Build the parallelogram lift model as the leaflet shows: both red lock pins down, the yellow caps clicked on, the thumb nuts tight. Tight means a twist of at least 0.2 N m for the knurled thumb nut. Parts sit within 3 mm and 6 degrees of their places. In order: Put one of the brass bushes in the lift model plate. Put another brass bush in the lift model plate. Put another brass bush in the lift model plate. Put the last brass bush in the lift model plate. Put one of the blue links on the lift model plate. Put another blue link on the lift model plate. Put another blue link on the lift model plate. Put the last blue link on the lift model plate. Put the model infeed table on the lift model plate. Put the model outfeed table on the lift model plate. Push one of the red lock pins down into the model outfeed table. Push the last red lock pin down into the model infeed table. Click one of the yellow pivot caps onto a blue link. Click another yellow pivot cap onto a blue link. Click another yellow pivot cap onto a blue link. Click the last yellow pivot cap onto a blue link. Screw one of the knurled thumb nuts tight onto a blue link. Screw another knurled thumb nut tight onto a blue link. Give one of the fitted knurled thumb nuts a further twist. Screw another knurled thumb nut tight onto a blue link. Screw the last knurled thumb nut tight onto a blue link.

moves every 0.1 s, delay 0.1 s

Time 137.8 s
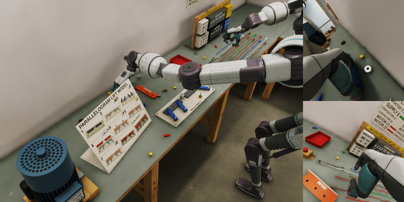C542 R651735672500600501438499578022t524529633i525588636m509554593e779659677 L450768566499600499568502574099t521500653i534380654m509380654e551692508

L512470499500508500500e492486466
L524465498500511500500e491484453
L539469497500514500500e493487444
L551477496500515499500
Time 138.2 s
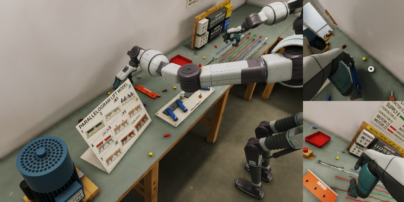C542 R651735672500600501438499578022t524529633i525588636m509554593e779658677 L455757566498600499575503566099t521500653i534380654m509380654e548687495

L560487496500516498500
L563494496500516498500
L565499496500516498500e505498456
L565501497500517498500e505496461
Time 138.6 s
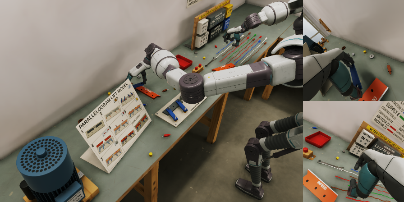C542 R651735671500600501438499578022t524529633i525588636m509554593e779658677 L478750565497600499588503548099t521500653i533380654m509380654e548685472

L565500497500517498500e506496465
L565501496499517498500e507499468
L564499496500516498500e507498472
L565502496500516498500e506497477
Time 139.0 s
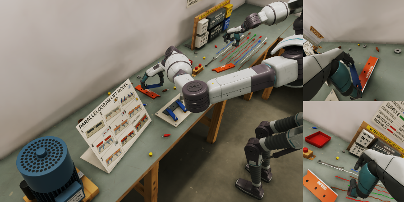C542 R651735672500600501438499578022t524529633i525588636m509554593e779658677 L505750563497600499597504525099t521500653i533380654m509380654e550684457

L565501497500517498500
L565501497499517498500
L565500496499516499500
L565501496500516499500e505501488
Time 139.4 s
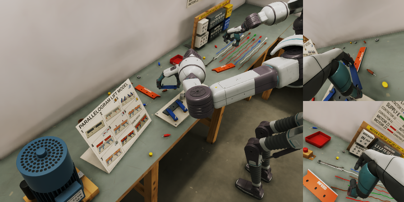C542 R651735671500600501438499578022t524529633i525588636m509554593e779658677 L531750561497600499600503502099t521500653i533380654m509380654e553684447

L564502497500516499500e503499491
L562503497500515498500
L555505497499510498500
L544507498
